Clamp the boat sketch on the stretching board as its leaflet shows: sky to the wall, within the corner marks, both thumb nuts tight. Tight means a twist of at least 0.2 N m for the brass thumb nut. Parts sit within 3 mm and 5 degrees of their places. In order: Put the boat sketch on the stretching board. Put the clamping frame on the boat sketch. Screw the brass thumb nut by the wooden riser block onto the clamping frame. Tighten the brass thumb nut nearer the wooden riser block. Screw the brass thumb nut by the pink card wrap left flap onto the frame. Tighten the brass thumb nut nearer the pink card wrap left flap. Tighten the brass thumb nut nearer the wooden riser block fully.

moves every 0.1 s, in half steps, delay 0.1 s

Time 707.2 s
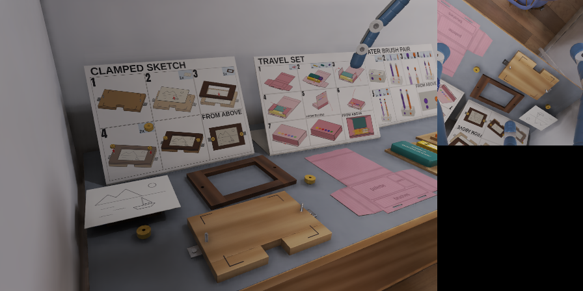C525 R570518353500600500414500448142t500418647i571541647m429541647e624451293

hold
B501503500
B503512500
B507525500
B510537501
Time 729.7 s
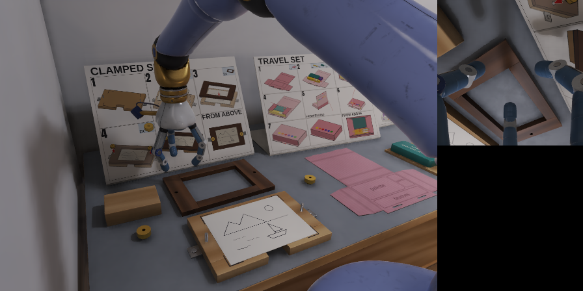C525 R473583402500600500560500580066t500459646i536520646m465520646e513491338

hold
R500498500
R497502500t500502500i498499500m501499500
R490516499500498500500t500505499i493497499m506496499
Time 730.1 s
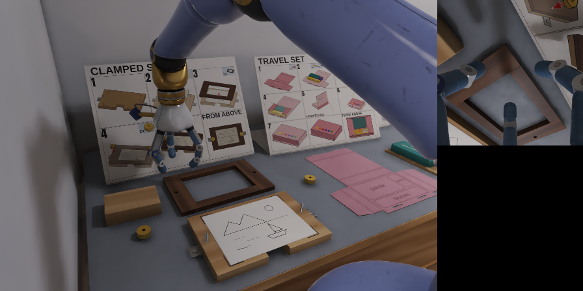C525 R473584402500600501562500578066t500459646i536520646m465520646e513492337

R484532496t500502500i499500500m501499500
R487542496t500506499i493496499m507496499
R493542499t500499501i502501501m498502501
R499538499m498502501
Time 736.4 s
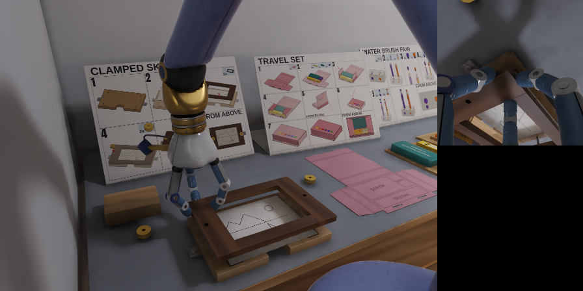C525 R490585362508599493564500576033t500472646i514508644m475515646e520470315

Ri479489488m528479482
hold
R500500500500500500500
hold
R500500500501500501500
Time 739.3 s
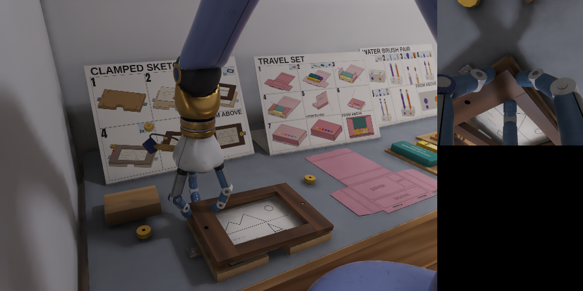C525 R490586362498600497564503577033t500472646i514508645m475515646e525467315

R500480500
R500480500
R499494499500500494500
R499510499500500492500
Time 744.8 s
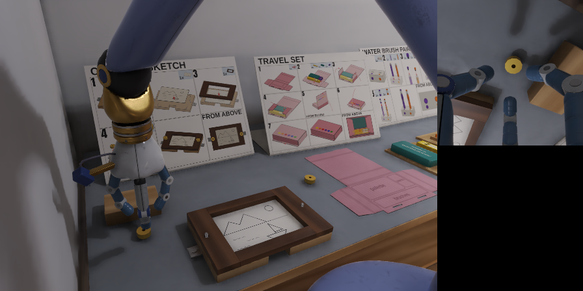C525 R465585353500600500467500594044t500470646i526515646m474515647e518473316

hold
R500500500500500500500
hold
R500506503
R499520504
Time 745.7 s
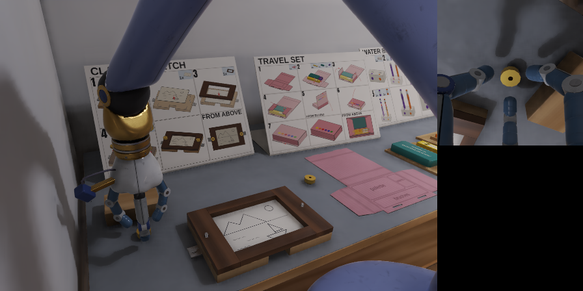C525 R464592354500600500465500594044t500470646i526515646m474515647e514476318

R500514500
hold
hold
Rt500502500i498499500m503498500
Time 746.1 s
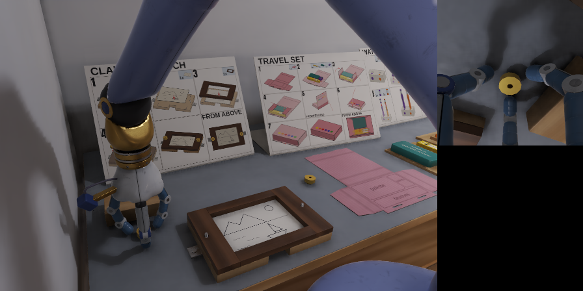C525 R464595354500600500465500594044t500470646i526515646m474515647e513478319

R500500500t500504500i496498500m505497500
Rt500504500i496498500
Rt500504500i496498500m505497500
Rt500504500i496498500m505497500
Rt500504500i496498500m505497500
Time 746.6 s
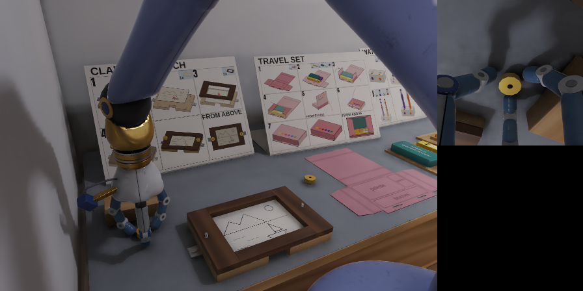C525 R464595354500600500465500594034t500474646i522513646m479512647e513478319

Rt500504500i496498500m505497500
Rt500504500i496498500m505497500
Rt500504500i496497500m505497499
Rt500501500i499499500m502499499
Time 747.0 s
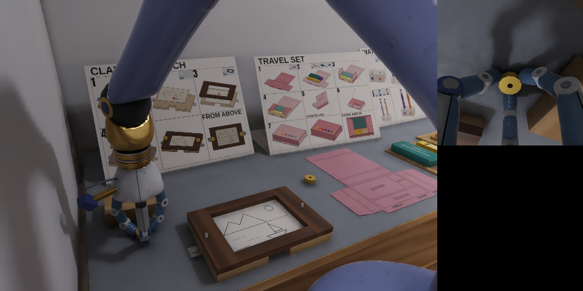C525 R464595354500600500465500594024t500479646i518511647m484509647e513478319

Rt500505497i492495496m509495495
Rt500511495i486492492m515491491
Rt500514493i482490489m518489489
Ri483491490
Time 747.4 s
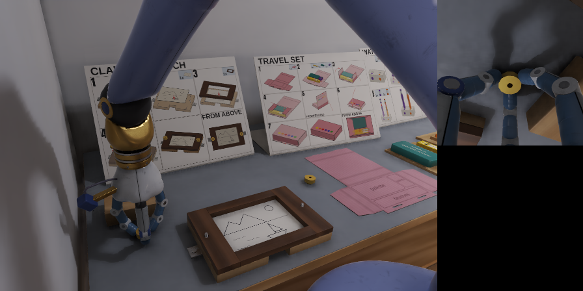C525 R464595354500600500465500594022t500480646i517509646m485508646e513478319

Rt500513494m517490490
Rt500511495i486493493m515492492
Rt500508497i489494495m512493494
R500496500
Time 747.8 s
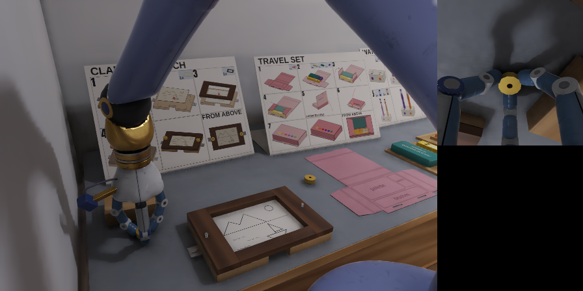C525 R464595354500600500465500594021t500480646i516509646m486508646e513478319

R500476500
R500454500500494500500t500509496
R501444499500464500500
R504446498500432500500
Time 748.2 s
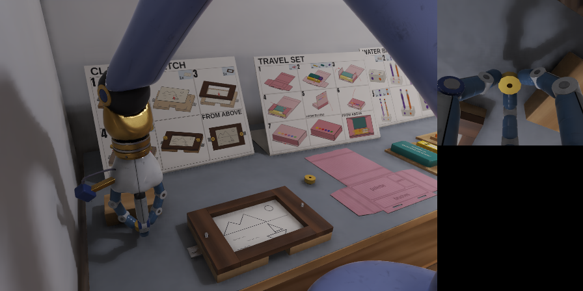C525 R464589354500600500461500592021t500480646i517509646m485508646e515476318

R510454498500410500500t500510496i487494494
R515464498500402500500t500511495i486493492m514491492
R521476495501398499500t500513494i484492491m516490491
R525484493501396499500i483491491m517490490
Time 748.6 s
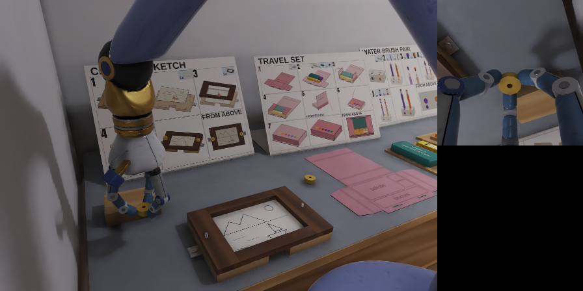C525 R466581353499600500413499550021t500480646i516509646m485508646e522471320

R528490493500396500500i484491491
R529494492499398499500
R528498493500398497500
R527500492501396499500e526490508
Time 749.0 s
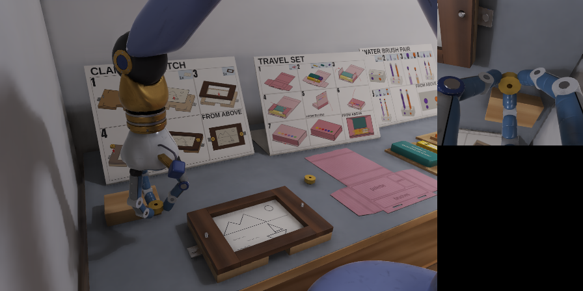C525 R472579352500600500403500477021t500480646i516509646m485508646e530467322

R528500493500396500500e526490508
R528498493500396500500
R528498493499396499500
R527500492500398500500
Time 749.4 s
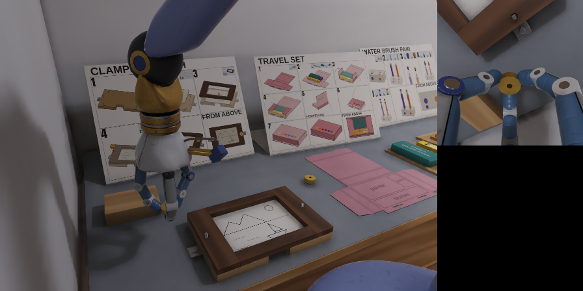C525 R478579350500600500445500417021t500480646i516509646m485508646e535465324

R528500491500398500500
R529498492501396499500
R531498493501396499500
R532502492500398500500
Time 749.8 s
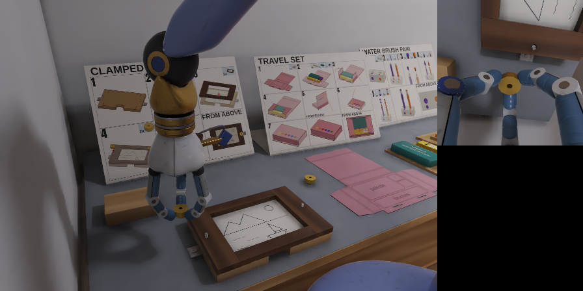C525 R484579349500600500516500401021t500480646i516509646m485508646e541464327

R536502490500396500500
R538504492500402500500
R536506490500428500500
R529510492500460500500
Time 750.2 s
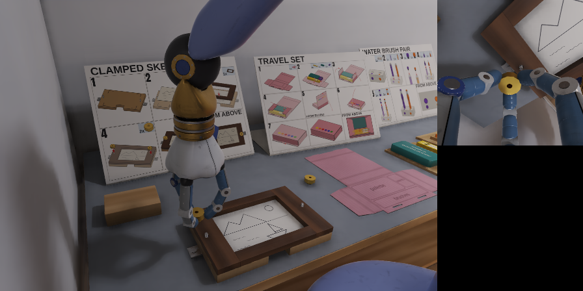C525 R491580347500600500576500435021t500480646i516509646m485508646e549463329

R518506495500484500500
R507502498
hold
R500500500500500500500
R500502500
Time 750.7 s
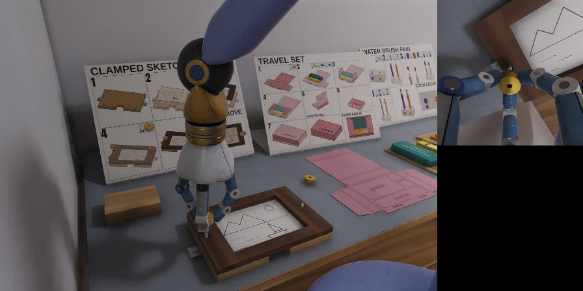C525 R495581346500600500583500445021t500480646i516509646m485508646e551462329

R500508500
R500516500
R500522500
R501522499
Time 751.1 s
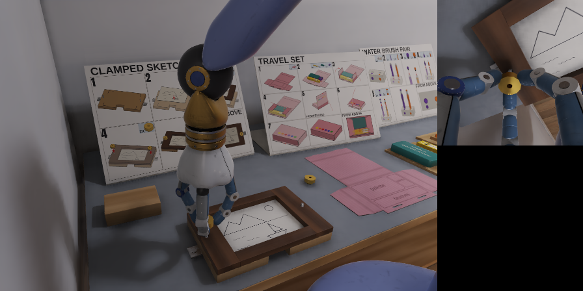C525 R495583346500600500583500445021t500480646i516509646m485508646e550463330

R501520499
R500516500
R500508500
hold
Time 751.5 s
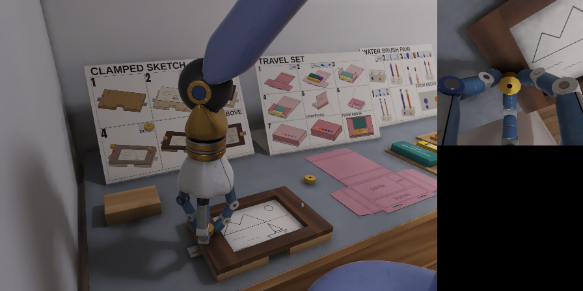C525 R495587346500600500583500445021t500480646i516509646m485508646e548465332

hold
R500502500500546500500
R500502500499592499500
R500502500499614499500
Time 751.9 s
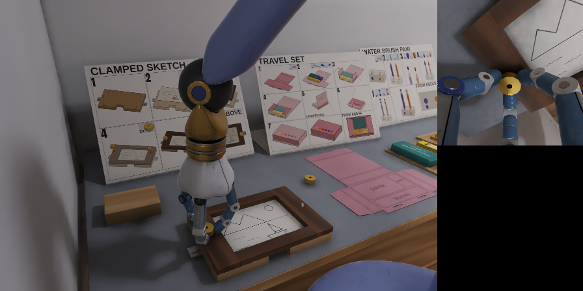C525 R495587346500600500570500429021t500480646i516509646m486508646e548465331

R503502500500618500500
R503502500500618500500
R503502500500618500500
R503502500497618500500t500514494i485492493
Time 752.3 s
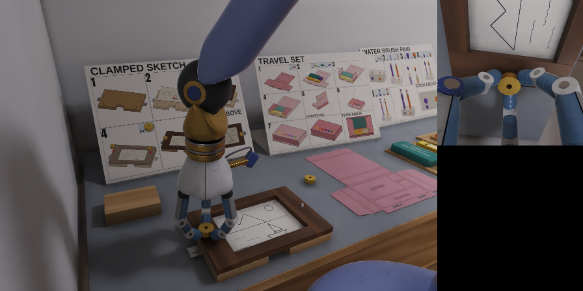C525 R494587346500600500495500400020t500480646i516509645m485508646e544463326

R504502498497618500500
R504502498499618499500
R504502498499618499500
R503502497499618499500
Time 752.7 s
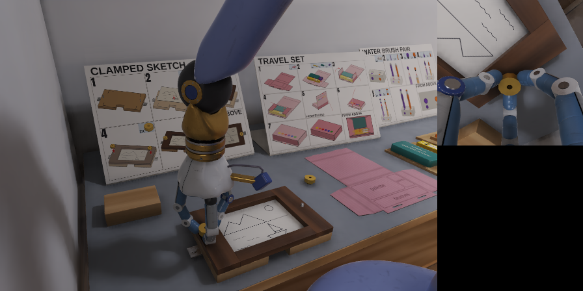C525 R494587346500600500422500437021t500481646i515509646m485508646e540462321

R503502497499618499500
R503502497500618500500
R503502497500618500500
R503502497499616501500
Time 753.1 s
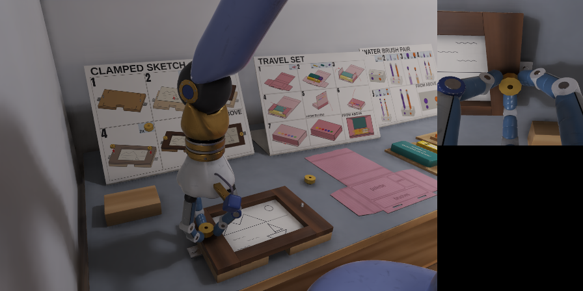C525 R494587347500600501401500516021t500481646i516510646m485509646e537462317

R503502497497618500500t500512494i485490491
R501502496499618499500
R501502496500618500500
R501502496500618500500
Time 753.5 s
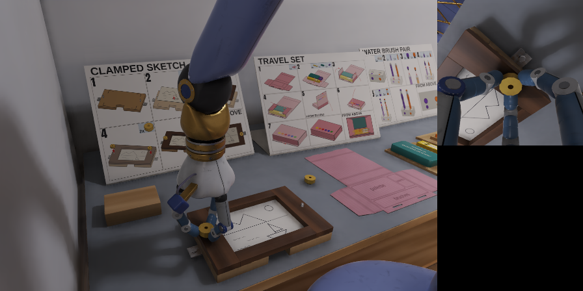C525 R495587346500600500446500584020t500482645i516510646m485509646e534462313

R500502497499618501500
R500502497499618501500i483490491m516487490
R500500497500618500500e478506471
R500500497500616500500
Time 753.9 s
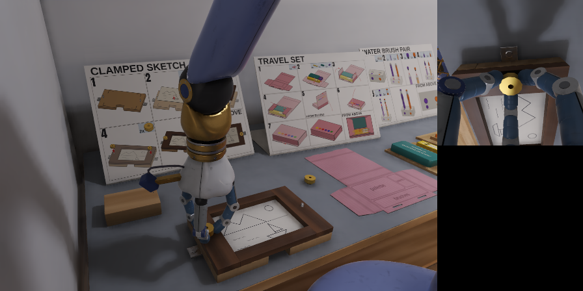C525 R495587346500600500526500597021t500482645i517510646m486509646e531462309

R500500497500618500500
R501502499499618501500
R500502500499618501500
R500500500500618500500
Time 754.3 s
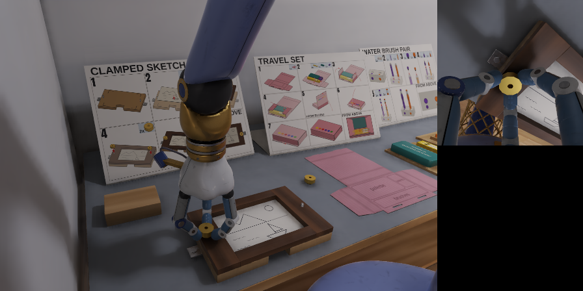C525 R495587346500600500589500545021t500481645i517509646m486508646e527463304

R500500500500616500500i483492491m515489491
R500500500500616500500
R500500500500612500500t500510496i487494494m512492494
R500502500500594500500t500504498i496498498m504497498
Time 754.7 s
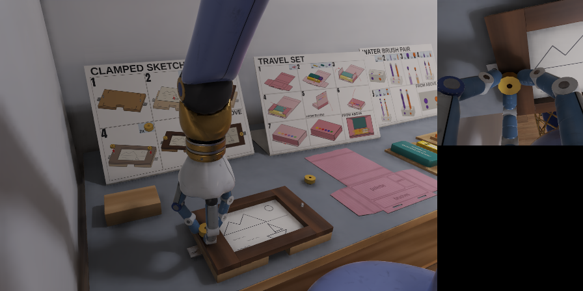C525 R495587346500600500593500464021t500480646i516509646m485508646e522465298

R501500501500568500500t500499500i501500500m500501500
R501500501500538500500i501500500m499501500
Rt500499500i502501500
Rt500498500i502502500m499500499
